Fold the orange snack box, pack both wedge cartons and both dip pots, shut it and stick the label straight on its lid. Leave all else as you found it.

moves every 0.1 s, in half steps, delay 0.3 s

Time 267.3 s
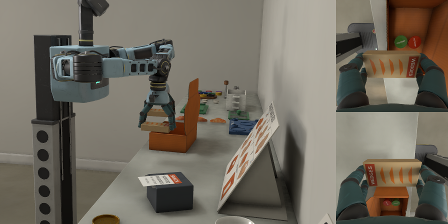C511 R492589637500600500403500524107t518439632i519562632m481562632r481439632e435532588 L492589702500600500597500476107t519561632i519437632m481438631r481561632e495524780

B495521499
B497513499
Rt500509502i500486504m500488503r500512503
hold
hold
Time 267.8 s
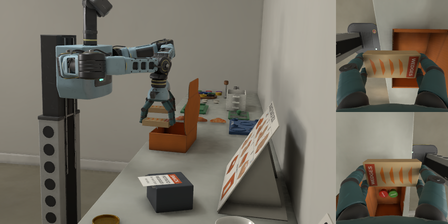C511 R492589653500600500403500524107t518439632i519562632m481562632r481439632e435532602 L493589718500600500597500475107t519561632i519437632m481438631r481561632e496524793

hold
hold
hold
hold
hold
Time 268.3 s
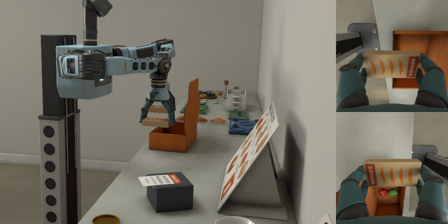C511 R492590653500600500403500525107t518439632i519562632m481562632r481439632e435532602 L493589717500600500597500475107t519561632i519437632m481438631r481561632e496524793

R501500507 L502500501
R509506542 L516506500
R519512581 L535516499
R529518614 L549522497
R531522626 L558526498
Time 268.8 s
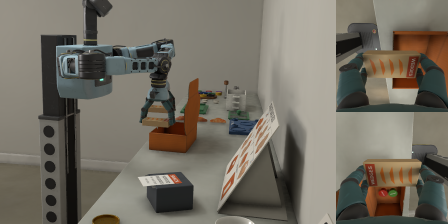C511 R492590654500600500403500525107t518439632i519562632m481562632r481439632e436532603 L493589718500600500597500475107t519561632i519437632m481438631r481561632e496524794

R531522626e586504577 L557524497
R527520617e576502578 L552522497
R519512586 L536514497
R510506553 L519508499
R504502523 L507502499500498500500
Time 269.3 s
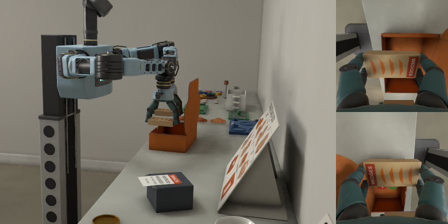C511 R498594676499600499403499525107t518439632i519562632m481562632r481439632e453533617 L504594717500600500597500475107t519561632i519437632m481438631r481561632e497528792

hold
hold
hold
hold
hold
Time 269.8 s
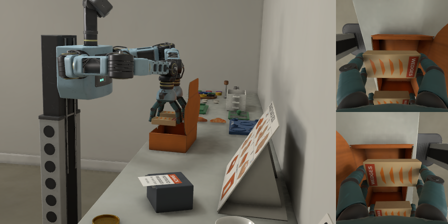C511 R500595685500600500403500525107t518439632i519562632m481562632r481439632e457534622 L508596717500600500597500476107t519561632i519437632m481438631r481561632e498529792

hold
R496498498
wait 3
R515516494 L515516494499502497500
R530532491 L531532489e505510482
R534544491 L534544489
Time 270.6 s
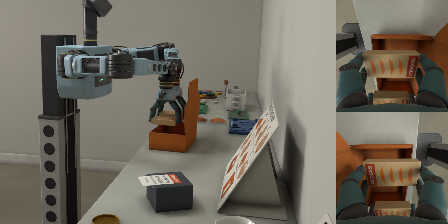C511 R500595685500600500403500525107t518439632i519562632m481562632r481439632e457534622 L508596717500600500597500476107t519561632i519437632m481438631r481561632e498529792

R526548494 L527548492
R511558497 L514558496
R501570498 L503570499
R498578499 L498578499
R498580499 L497580501
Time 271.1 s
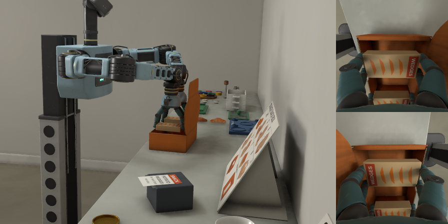C511 R505604684499600500403499525107t518439632i519562632m481562632r481439632e459538624 L513604715500600500597500475107t519561632i519437632m481438631r481561632e499532788

R498568499 L497568501
R497550501501500498500 L497550501
R497532501 L497530501
R497518501t500507502i500490502m500491502r500509502 L497518501t500493502i500509503m500511503r500490503
Rt500502501i500497501m500497501r500503501 Lt500498501i500503501m500504501r500497501
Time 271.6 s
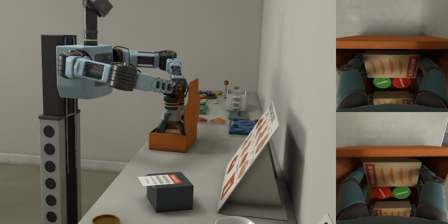C511 R505619683499600500403499524107t518439632i519562632m481562632r481439632e459545625 L513619715500600500597500475107t519561632i519437632m481438631r481561632e499540786

Rt500499500i500501500m500501500r500499500 Lt500501500i500499500m500499500r500501500
R497500501t500497500i500503500m500503500r500497500 Lt500503500i500497499m500497500r500503500
Rm500502500 Lm500497500
hold
R498498499
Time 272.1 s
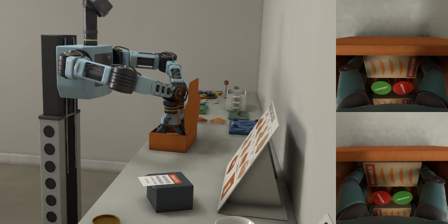C511 R505621683500600500403500525112t518437632i519565631m481565631r481437632e459546625 L513622715501600500597499475112t519563631i519435631m481435631r481563631e499541786

R498492499 L497492501e500494500
R498488499 L497488501e501486498
R497488501e502490501 L497486501e501490498
R497492501t500499500i500499500 Lt500501500i500501501m500501500r500501500e500498500
Rr500499500 Lt500502499i500500501
Rt500498499i500500499m500501499r500499499 Lr500501499
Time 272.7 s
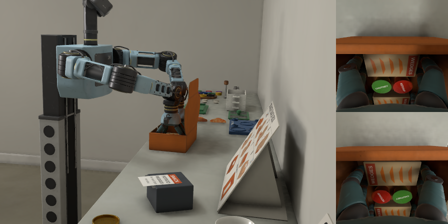C511 R505620683500600500403500525112t518436632i519566631m481566631r481435632e459546625 L513620715501600500597499475112t519564631i519434631m481433631r481565632e499540786

L500500500
Ri500501499r500499499 Lm500499500
Ri500501500m500501500 Li500500499r500501500
R498486499 L497480501
R497464501 L497448501
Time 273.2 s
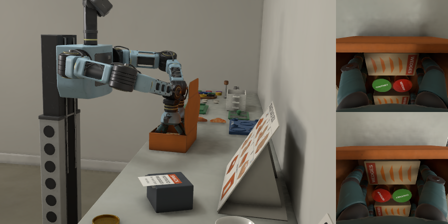C511 R505620683500600500403500525112t518434631i519566631m481566630r481435631e459545625 L513620715501600500597499475112t519566631i519434631m481434631r481566631e499540786

R497440501t500512500i500487500m500489500r500513500 L497416501t500494500i500505500m500506500r500495500e497460510
R496426503t500513500i500488500m500488500 L495396502i500506500e497452514
R492420502t500512500i500488500m500488500r500512500 L482390504t500494500i500506500r500495500e495450513
R489418503t500511500i500489500m500488500r500511500 L466394509t500494500i500505500m500505500r500495500e492450519
R481420506t500512500i500489500m500488500r500512500 L465414518t500494500i500505500m500505500r500495500
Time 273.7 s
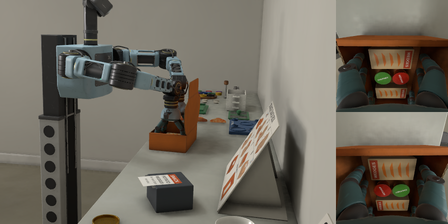C511 R505612684500600500403500525099t518443631i519558632m481560631r481442631e459542624 L513609715501600500597499475108t519562631i519437631m481437631r481563631e499535788

R471422507t500512500i500489500m500488500r500512500 L477444526t500494500i500506500m500505500r500495500
R466428511t500511500i500489500m500488500r500511500 L495470534498498504500t500494500i500505500m500505500r500496500
R472434514t500512500i500489500m500488500r500511500 L506486540497492505500t500494500i500505500m500505500r500496500
R479438518t500512500i500489500m500488500r500512500 L509492542491482509500t500494500i500505500m500505500r500496500
R485442519t500512500i500489500m500488500r500512500e502468508 L511492542489474512500t500494500i500505500m500505500r500496500
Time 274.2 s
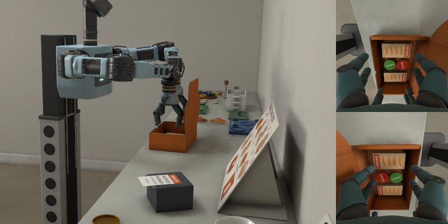C511 R501596685501600500403500525068t518459631i519543631m481544631r481458631e457535622 L509593719501600499597499475092t519553631i519445631m481444631r481556631e497527794

R487442520t500511500i500488500m500488500r500512500e505468512 L509492542486470513500t500494500i500505500m500505500r500496500
R487442520t500505500i500488500m500489500r500510500 L509492542485468515500t500494500i500505500m500505500r500496500
R488442518498500499500t500504500i500494500m500495500r500506500 L510492540487468516500t500494500i500505500m500505500r500495500
R488444518t500502500i500494500m500495500r500504500 L512492541486468517500t500494500i500505500m500505500r500495500
R492444519499500497500t500507498i500493498m500493498r500508498 L512492541488468518500t500494500i500505500m500505500r500495500
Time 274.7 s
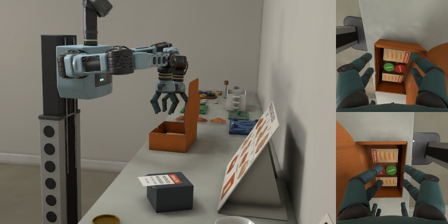C511 R498584688500600500403500525036t518476631i519528632m481527631r481474631e457529623 L511592727494599491600505492076t519544631i519452631m481451631r481551631e493529805

R497442519t500501500i500498500m500499500r500502500 L511492542488466518500t500495500i500505500m500505500r500495500
R501442519i500499500m500499500 L509492542488466518500t500495500i500505500m500505500r500495500
R504442518 L510492540489468519500t500495500i500505500m500505500r500495500
R508444518499500497500r500498500 L510492540488468521500t500495500i500505500m500505500r500495500
R511444517 L510494540490470522500t500495500i500505500m500505500r500495500
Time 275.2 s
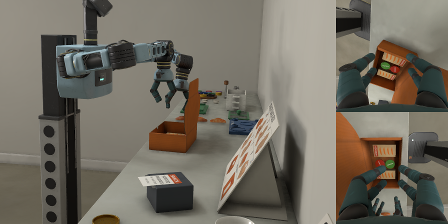C511 R497572692502600500403502524026t519479631i519522631m481522631r481480631e458524626 L513590735485597479597518514061t519536631i519458631m481457631r481544631e488532815

R516446516 L510494540490470522500t500495500i500505500m500505500r500495500
R521446516499500497500e508470532 L512492541490470522500t500495500i500505500m500505500r500495500
R525450516 L513492539491470525500t500495500i500505500m500505500r500495500
R528450515499500497500 L513492539491470525500t500496500i500505500m500505500r500495500
R531452515 L514494537493470526500t500496500i500505500m500505500r500495500
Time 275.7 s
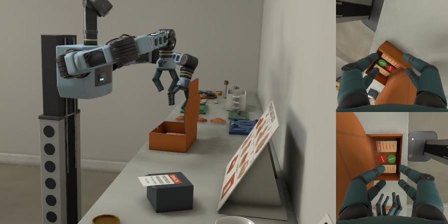C511 R500561696503600499403503525028t518478631i519522631m481522631r481478631e460519631 L516589743477592467588534532048t519529631i519465631m481464631r481538631e482534823

R534454512500500496500e506488526 L517494536493470526500t500496500i500505500m500505500r500495500e490500510
R536456513e510482540 L521494532495472527500t500496500i500505500m500505500r500495500
R539460512e510482544 L527496531495472527500t500496500i500505500m500505500r500495500
R544464511499500497500e508482548 L530498523496474528500t500496500i500505500m500505500r500495500
R547470510 L534500516495474529500t500496500i500505500m500505500r500495500
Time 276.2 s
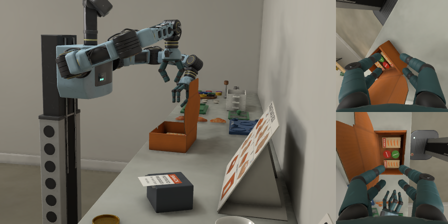C511 R507551699504600499403504524028t518478631i519522631m481522631r481478631e462514639 L519588751469584456572551547035t519522631i519471631m481471631r481531631e479535826

R551476507 L536502508495474529500t500496500i500505500m500505500r500495500
R553484504500502496500 L539504503495474529500t500496500i500505500m500505500r500494500
R554494502 L554504493496480523500t500496500i500505500m500505500r500494500
R555500500 L580508478499486515500t500496500i500505500m500505500r500494500
R555504500499500497500 L591510454t500496500i500505500m500505500r500494500e572508393
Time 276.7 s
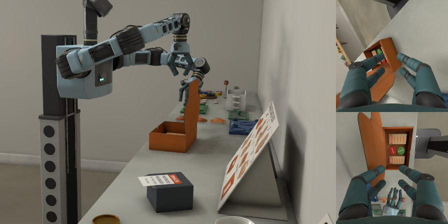C511 R517545702505600499403505525028t518478631i519522631m481522631r481478631e464511649 L526588755461575446550566556022t519516631i519478631m481477631r481524631e482537823

R556506498 L581514430t500496500i500505500m500505500r500494500
R545508497 L556512426t500496500i500505500m500505500r500494500
R527504497 L530508446t500496500i500505500m500505500r500494500
R510502499 L512502470t500496500i500505500m500505500r500494500
Lt500496500i500505500m500505500r500494500
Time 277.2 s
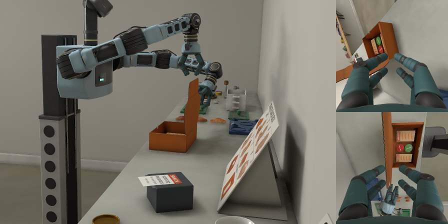C511 R529546702506600498403506525028t518478631i519522631m481522631r481478631e466513660 L542590746459571443541570558009t519510631i519485631m481484631r481516631e494540805

L498498495t500496500i500505500m500505500r500494500
Li500505500m500505500r500494500
Li500505500m500505500r500495500
Li500502499m500502499r500498499
Lt500496498i500506497m500505497r500495497
